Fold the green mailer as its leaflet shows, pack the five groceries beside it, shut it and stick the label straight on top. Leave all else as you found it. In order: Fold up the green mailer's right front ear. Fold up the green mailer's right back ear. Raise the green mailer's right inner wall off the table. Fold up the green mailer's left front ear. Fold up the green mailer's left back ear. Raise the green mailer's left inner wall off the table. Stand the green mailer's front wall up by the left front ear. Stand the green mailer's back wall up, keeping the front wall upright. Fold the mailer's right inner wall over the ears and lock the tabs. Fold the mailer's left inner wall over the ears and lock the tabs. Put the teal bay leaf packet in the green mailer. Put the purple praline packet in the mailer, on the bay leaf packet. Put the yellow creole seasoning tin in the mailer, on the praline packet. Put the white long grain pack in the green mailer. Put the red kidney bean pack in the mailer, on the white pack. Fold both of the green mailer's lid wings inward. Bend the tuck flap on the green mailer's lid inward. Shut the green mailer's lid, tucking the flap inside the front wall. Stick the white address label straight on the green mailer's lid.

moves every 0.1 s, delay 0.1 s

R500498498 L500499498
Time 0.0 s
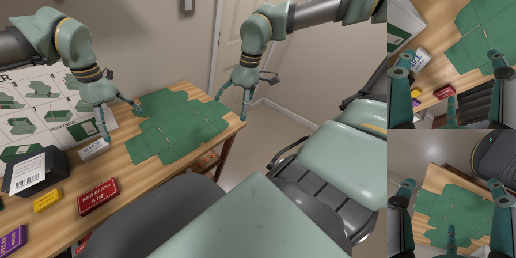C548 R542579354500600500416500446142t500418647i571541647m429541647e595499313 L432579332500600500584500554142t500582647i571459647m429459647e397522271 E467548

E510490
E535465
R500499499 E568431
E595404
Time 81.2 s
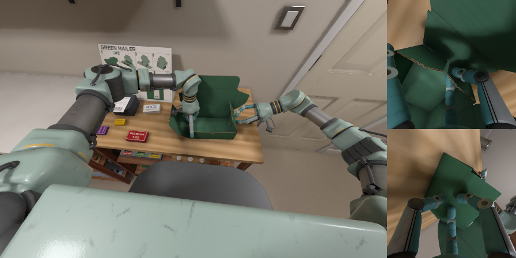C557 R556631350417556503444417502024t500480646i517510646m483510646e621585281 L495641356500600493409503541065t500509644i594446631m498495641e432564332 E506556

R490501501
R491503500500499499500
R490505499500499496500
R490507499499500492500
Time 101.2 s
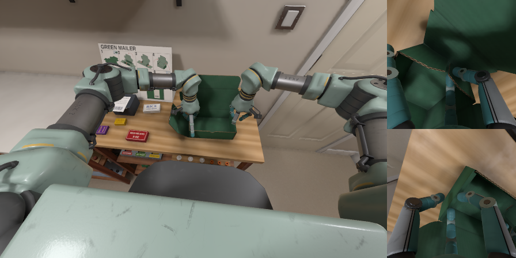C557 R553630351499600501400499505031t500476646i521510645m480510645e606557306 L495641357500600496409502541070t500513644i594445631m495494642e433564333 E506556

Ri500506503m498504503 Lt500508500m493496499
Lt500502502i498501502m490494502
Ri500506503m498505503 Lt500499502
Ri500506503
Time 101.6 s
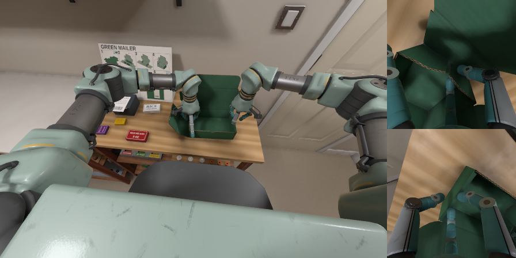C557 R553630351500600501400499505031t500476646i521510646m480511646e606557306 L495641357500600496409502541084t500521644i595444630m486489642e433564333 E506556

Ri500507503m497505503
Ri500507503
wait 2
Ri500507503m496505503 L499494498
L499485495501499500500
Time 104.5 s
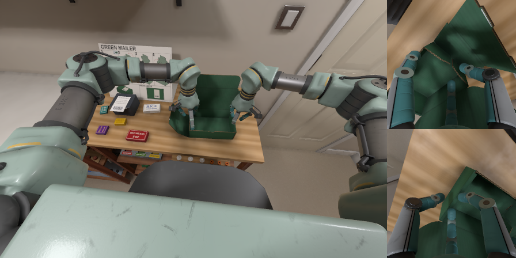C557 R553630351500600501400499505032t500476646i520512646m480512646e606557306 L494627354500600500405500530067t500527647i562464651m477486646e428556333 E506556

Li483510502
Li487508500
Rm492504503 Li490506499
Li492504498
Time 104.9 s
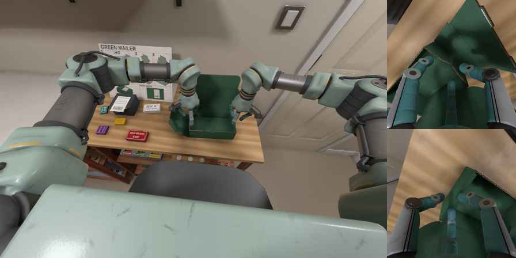C557 R553630351500600501400499505032t500476646i520512646m480512646e606557306 L494627354500600500405500530051t500527647i541476654m477486646e428556333 E506556

L498497500500499500500t500496500i515491497m503502500
L483485498499496496500t500495500i521488493
Ri504509503 L465473496499493492500t500495500i512493494m504502500
L449467496498490489500t500497500i505497495m504502500
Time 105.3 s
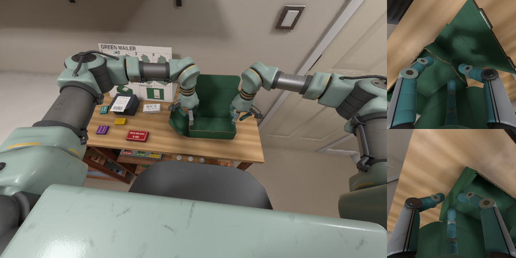C557 R553630351499600501400499505032t500476646i520512646m480512646e605557306 L492626354501600500404501529052t500523647i547473651m479488646e426556332 E506556

L442471497498489488500t500498500i494503498m503502500
Ri504509504m491503504 L439483502497489487500i491506499
L440499507497489487500i489506500e439509464
L449520510497491487500i489506500
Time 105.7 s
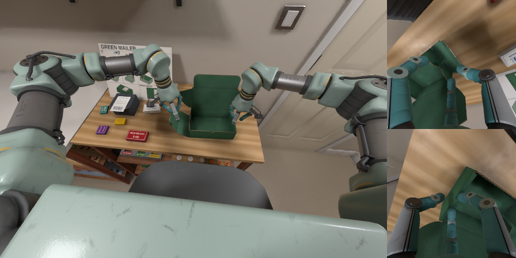C557 R553630351500600501400500505032t500476646i520512646m480512646e606557306 L474616353516599499403516516047t500520647i547473646m482490646e402554323 E506556

L463539509498493487500i489506500
L483554505498496488500i490506500
L498557503499498490500i490506500
Ri505511503 L505540501500499493500i490506500
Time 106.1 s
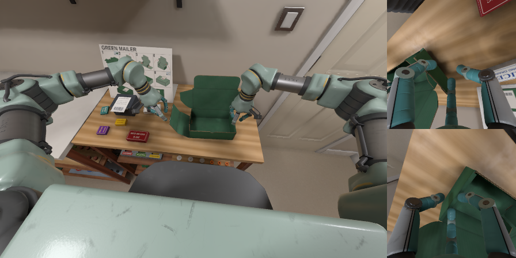C557 R553631351500600501400500505031t500476646i520511646m479512647e606558306 L460628356532595498405532506037t500520647i534480646m483490646e388564313 E506556

L505520500i490506500
Ri506511503 Li490506500
Ri505511504m491505504 Lt500497499i499501499m503502499
Ri505511504m490504504 Lt500492497i494504497m510506496
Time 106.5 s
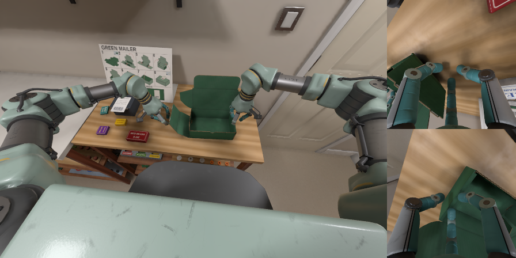C557 R553631351500600501400500505031t500476646i521512646m480512646e606557306 L461639356538593498408538506028t500520647i522487647m483490646e388571311 E506556

L502500500500500499500t500500499i498501500m499500500
L512503500499500493500t500498499i494504499m503502499
L522506499499500485500t500505502i498501502m495497502
L531503498499500480500
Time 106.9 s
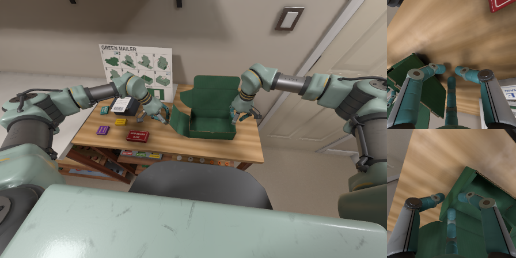C557 R553631351500600501400500505031t500476646i521512646m480512646e606558306 L462639356540592498408540506020t500517645i518490645m486492645e388572311 E506556

Ri506511504m489505503 L534497498499500478500
L535489498499500477500
Ri506512504 L535486498499500477500
L533485498499500477500
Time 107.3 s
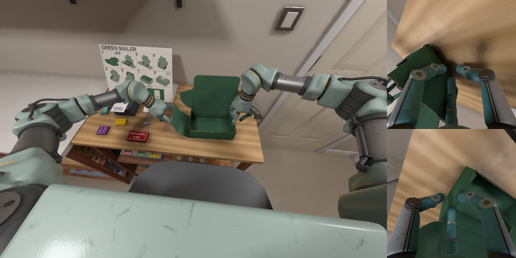C557 R553631351500600501400500505032t500476646i520512646m480512646e606558306 L474638355561579496421562505023t500520647i517490647m483491646e389580309 E506556

L531486498499500478500
Rm490504504 L528489499499500483500
L524491499499500488500
Ri507512504 L517494499i501498500
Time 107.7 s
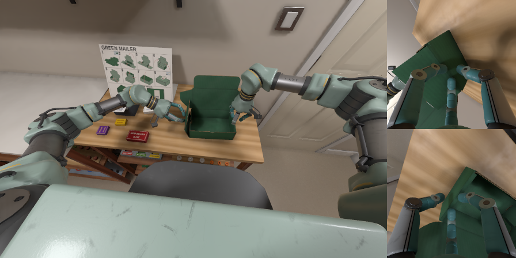C557 R553631351500600500400500505032t500476646i520512646m479512646e606558306 L485633355580560495440580504023t500520647i517491647m483491646e391588307 E506556

hold
Rm489504504
Ri508512504 Li501498500
hold
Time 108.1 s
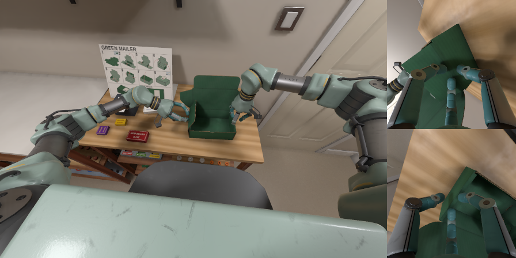C557 R553631351500600500400500505032t500476646i520512646m479512646e606558306 L489632354583556495444583503023t500520647i517490646m483491646e393590307 E506556

hold
Li501499501
Ri508512505m489504505
L502500500m499499501
hold
Ri509512504 Li501500501
hold
Ri509513504
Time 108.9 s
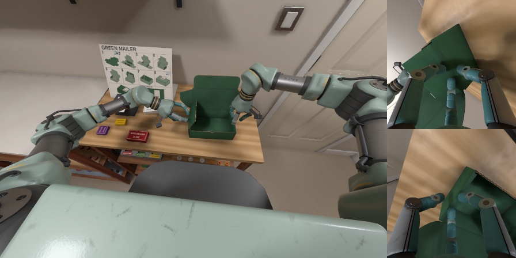C557 R553631351500600501400500505031t500476646i520512647m480512647e606557306 L490632354583556495444583503024t500520647i517489647m483490647e393590307 E506556

Rm488504504
L503500500i500501500
Rm487504504 L506500500
L509501500
L509503500i500502500
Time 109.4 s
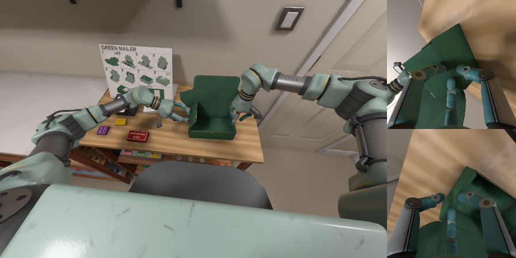C557 R553631351500600501400500505031t500476646i521512647m480512647e606557306 L490632354583556495444583503025t500520647i518489647m483490647e393590307 E506556

L509505500500500502500
L509507500500500506500m500499500
L510508499501500512500
L510509499501500518500i499501500
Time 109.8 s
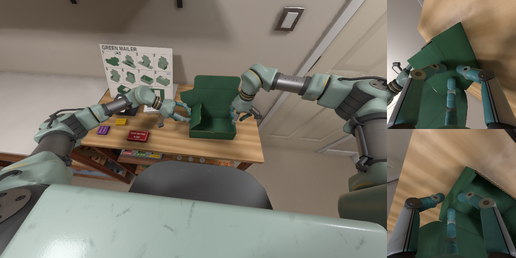C557 R554631351500600501400500505031t500476646i520511646m480511647e606558306 L492632355582557495443582504024t500520647i518490647m483490646e395589309 E506556

Ri510514504m487506503 L510509499501500520500
L508509500501499519500
L506508500501499518500i499503501m499502501
L505507500501500517500i499504501e514481517
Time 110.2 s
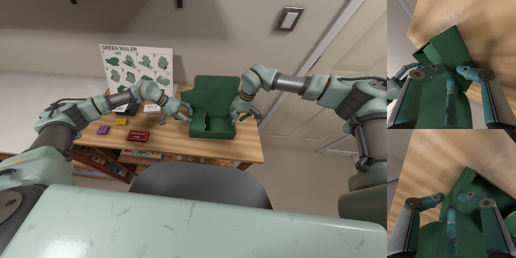C557 R554631352500600501400500505032t500476646i520512646m479512646e606558307 L493633355569572496428569505025t500520647i518488646m483489646e398583315 E506556

L504505498500500516500i498505500e517480518
Ri511512505 L503505497500500517500m496502502
Rm487504504 L503505497500500518500i498505499
L503506498500500519500i498505498m495502503
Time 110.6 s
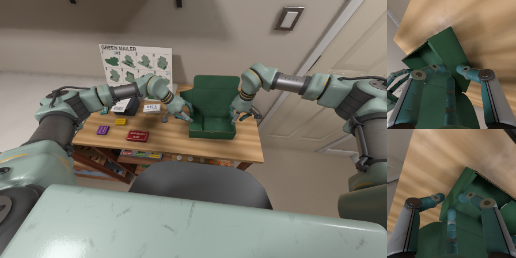C557 R553631351500600501400500505033t500476646i520513646m479513646e606558306 L494633355554584498416555505024t500520647i518488648m485490645e402575320 E506556

Ri511511505 L503506498500500520500
L503506498500500522500i499505498m495501503
L502506498500500520500i499506498m494501504
Ri512511505m487504505 L500507499499500516500
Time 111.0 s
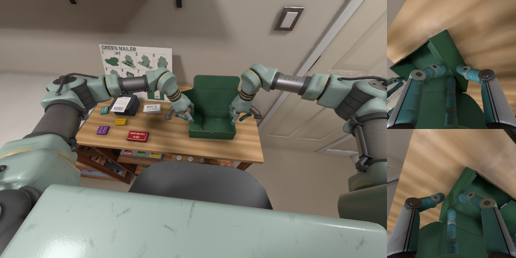C557 R553631351500600501400500505032t500476646i520513646m479513646e605558307 L494632355535594500406535506023t500520647i517489647m485491645e411567327 E506556

Ri512510505 L499508499499500510500m493500504
Lm493499504
Rm487503504 Lm492498504
Lm492498505
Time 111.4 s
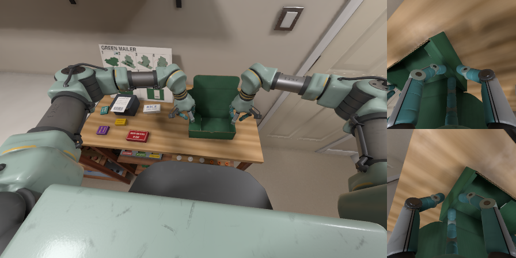C557 R553631352499600501400499505033t500476646i520513646m480513647e605558307 L494632355522597500403522506022t500520647i517490647m485492645e417563330 E506556

Ri512509505 L496509499498500502500i499506498m491498505
hold
L497509499m490497505
L497510499498500498500t500506500i505503499m484494504
Ri513509505 L496510499498500492500i506502499m482493504
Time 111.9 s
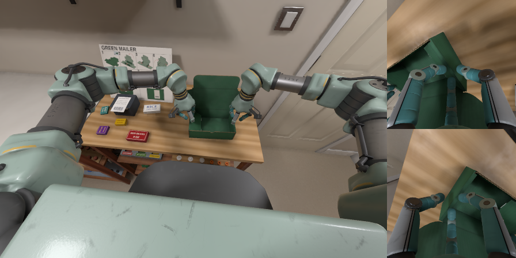C557 R553631352499600501400499505032t500476646i520513647m479512647e605558307 L494632355522598500403522506022t500520647i517490646m485491646e417563330 E506556

Ri513508505m487503504 L495511499497500486500i507501500m481492504
L495510500497500483500i507501501m480492505
Rm486503504 L496509501498501482500i507500502m480492505
L497509501498501482500i507500502m480493505
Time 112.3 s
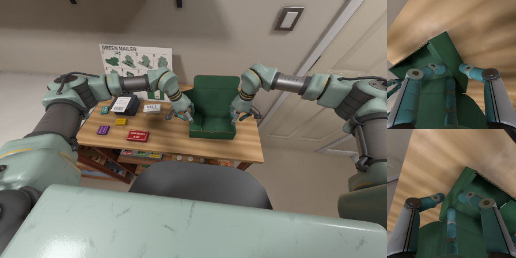C557 R553631352500600501400499505032t500476646i520512646m479511647e606558307 L494632355538592498408538506031t500526647i520489645m482488645e410568326 E506556

L499506500498500481500i507501502m480493505
L502501499498500480500i507501502m482493504
Ri513510505 L505497499498500480500m483493504
Rm486505504 L507497500498501483500m492495502
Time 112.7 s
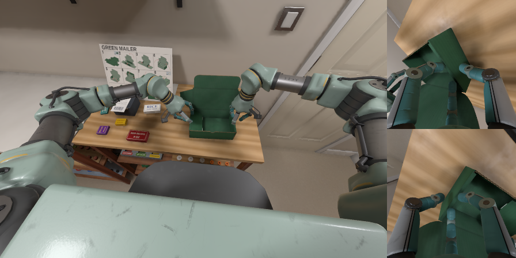C557 R553631351500600501400500505031t500476646i521511646m480511646e606558306 L494632355559581497419559505043t500526647i524490646m467484649e402576319 E506556

Ri513510505 L508498499499500490500m510503498
L506499500500500498500i500498501m514505497
Rm485506504 L506500499501500507500t500496499i493500498m512504496
Ri513510505 L506502499501500515500t500494498i489502497m508504496
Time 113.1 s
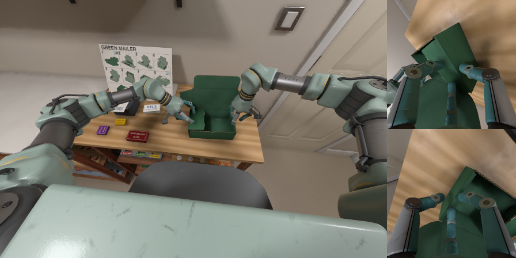C557 R553630351500600501400500505031t500476646i521512646m480511646e606557306 L496632354567574496426567505041t500526647i527488647m473485648e399581316 E506556

L507503499501500521500t500493498i490503497m506503497
Ri514511505 L507503500501500524500
L506503501502500524500t500496499i496503499
Rm485506504 L506504501502500524500m501500500
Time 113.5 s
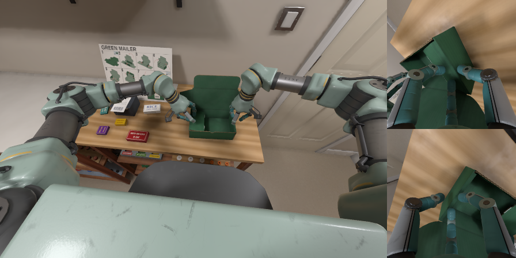C557 R553631351500600501400500505032t500476646i521512646m480511646e606557306 L497633354547588497412547505027t500522645i517489645m480489644e406574322 E506556

L506505500502500522500t500498500i500502500m499499501
L506507500501500518500t500499500i501501500m497499501
L505510500501500515500t500500501i502500501m497498501
Rm485506504 L504512500501500513500i503500501m497498501
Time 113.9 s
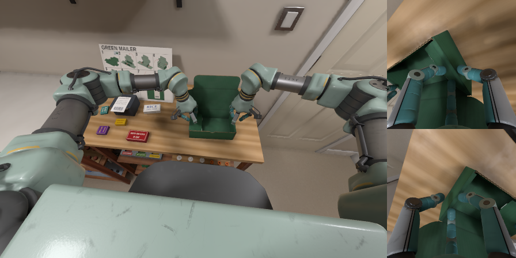C557 R553631351500600501400500505032t500476646i521512646m479512647e606557306 L498635354524597499403524506028t500522646i516489644m479488645e418566329 E506556

L504514500501500514500t500499500
L504519499501500517500t500499500i503501501m498499501
L503522499501500516500
L502522499
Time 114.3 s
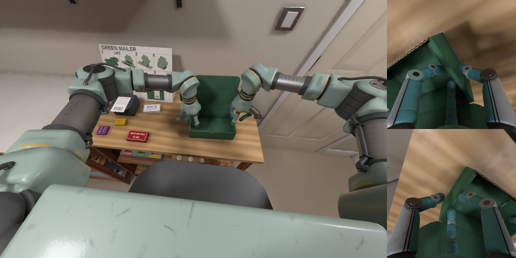C557 R553631351500600501400500505032t500476646i521512647m479512646e606557306 L498640354506600500400506506033t500523647i519487646m476486646e429564332 E506556

L501517500t500499499
Ri514509505 L500511499500500501500
Lm499500500
hold
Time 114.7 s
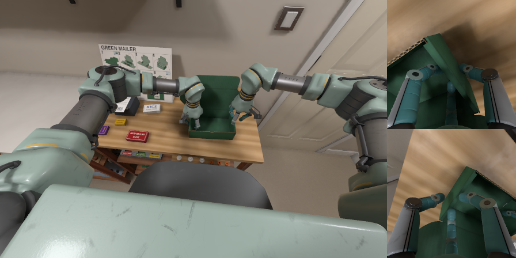C557 R553630351499600501400499505034t500476646i521513647m478513647e605557306 L499645354500600501400500506035t500525647i519486646m476486646e435565333 E506556

Rm487505504
Ri514508505m487504504
Ri514507504 L498502500499500499500t500492497i494507497m507505497
L497501500499500496500t500482493i483513491m519511492
Rm488504504 L495500500499500494500t500480491i479516488m522513489
L495500500499500493500t500480491i481516488
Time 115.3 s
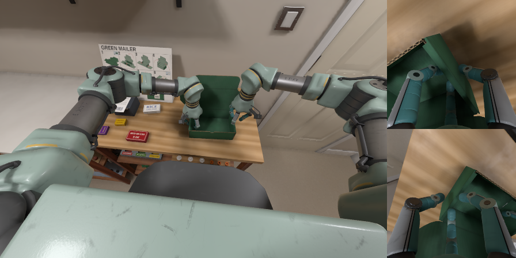C557 R553630351499600501400499505034t500476646i521513647m478513647e605557306 L498645354502600500400502506026t500523646i513487644m484487644e434566333 E506556

Ri513506505 L495499500499500493500t500479490i485515489m513513491
L494499500500500493500t500479490m510513492
Rm488504504 L494498500500500493500t500479490i488516490m510513492e483502496
Ri512506505 L493498500499500493500t500479489i488517489m511514491
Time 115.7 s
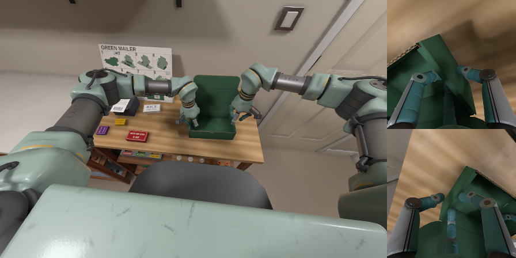C557 R553630351499600501400499505033t500476646i522513647m479512647e605557306 L497644354511599500401511506016t500519645i506487642m491487641e428567331 E506556

L494498501499500494500t500478489i486517488m513515490
Lt500479489i485517487m514515489
Lt500479489i484518486m515515489
Ri512506504 Lt500479488i483517485m516515488
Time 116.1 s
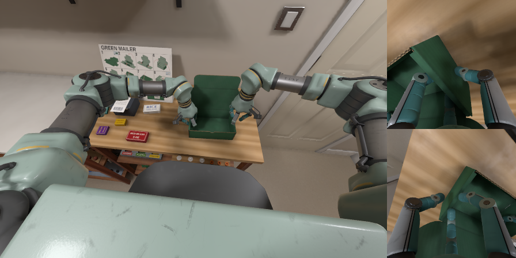C557 R553631351499600501400499505033t500476646i521512647m478512647e605557306 L496644354517599499402517507010t500515644i505489641m493489640e423568330 E506556

Lt500478488i482517484m517514487
Lt500478487i482516484m517513487
Rm489504503 Lt500490497i481516484m517514487
Lt500486498
Rm489505503 Lt500488498
